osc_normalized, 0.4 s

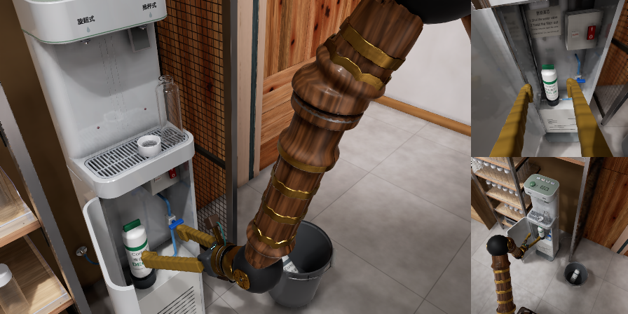R 916 436 665, 88 8 -47, 10 -100 1, 90. Camera 336 759 1403, 58 -56 -59, -70 -72 0

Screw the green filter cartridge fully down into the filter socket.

done
